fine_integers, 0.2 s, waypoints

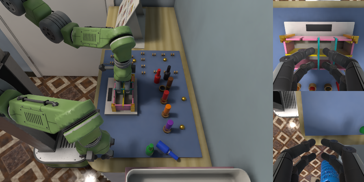R 423 -322 998, 0 0 -100, 100 1 0, 11, tips 18 -14 147, 18 13 146, -18 14 146, -18 -14 146. L 492 -38 969, -1 -2 -100, 2 100 -2, 16, tips 18 16 146, 18 -16 146, -18 -16 147, -18 16 147. Base. Camera 531 -461 1570, 2 55 -83, 100 -1 2
42273,-32155,99809,-22132,-22263,31,1107,1842,-1363,14651,1842,1345,14607,-1842,1355,14622,-1842,-1363,14624,49245,-3849,96856,-317,-31337,328,1592,1844,1630,14639,1842,-1562,14625,-1842,-1557,14678,-1842,1619,14664,0,0,0

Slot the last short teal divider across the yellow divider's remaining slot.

42251,-32143,99821,-22138,-22268,38,1130,1842,-1383,14658,1842,1269,14597,-1842,1367,14618,-1842,-1374,14620,49147,-2543,98340,-1623,-31283,216,2578,1844,2114,14639,1842,-2103,14628,-1842,-2110,14686,-1842,2019,14663,8,-7,-1
